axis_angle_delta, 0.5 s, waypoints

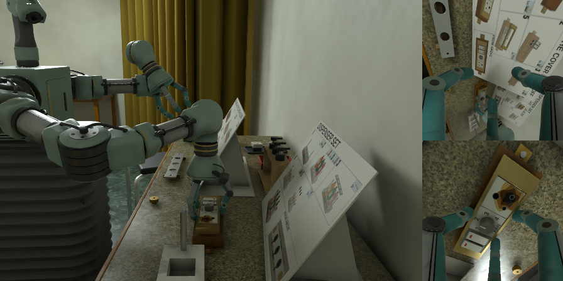R 559 -312 51, 0 0 -100, -99 11 0, 65, tips 0 -42 148, 32 24 148, -32 24 148. L 488 53 252, 56 -20 -80, 75 54 38, 67, tips 0 42 147, 36 -21 146, -36 -21 146. Base. Camera 505 -1058 430, 9 96 -25, 100 -9 1

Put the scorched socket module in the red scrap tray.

right position: -0.3 0.0 1.7; rotation: 0.14 0.98 -0.11 0.1; gripper: 5.0; thumb: 0.0 3.3 -1.1; index: -0.8 -1.5 -0.2; middle: 0.8 -1.4 -0.2
left position: 0.0 0.0 0.0; gripper: 6.8; thumb: 0.0 0.0 -0.1; index: 0.0 0.0 0.0; middle: 0.0 0.0 0.0
base: 0.0 0.0 0.0
